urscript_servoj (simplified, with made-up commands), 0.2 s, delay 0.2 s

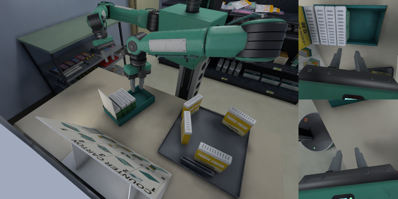R joints 103 74 -93 125 -71 78 -35, 454 -283 160, 4 35 -94, 100 -7 1, 34. L joints 117 24 -108 108 -75 74 -23, 533 41 167, 12 -2 -99, -97 21 -12, 33. Torso joints 578. Base. Camera 875 440 617, -51 -48 -71, -68 73 -1
right: servoj([1.8031, 1.2885, -1.6265, 2.1824, -1.2341, 1.3679, -0.6115])
right: rq_move(176)
left: servoj([2.0441, 0.4167, -1.8936, 1.8788, -1.3070, 1.2979, -0.4064])
left: rq_move(177)
set_torso([0.578])
set_base([0.000, 0.000, 0.0000])

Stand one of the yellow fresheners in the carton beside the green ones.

right: servoj([1.8045, 1.2893, -1.6256, 2.1812, -1.2324, 1.3704, -0.6128])
left: servoj([2.0621, 0.6828, -1.9146, 2.0035, -1.2968, 1.3598, -0.8351])
set_torso([0.577])
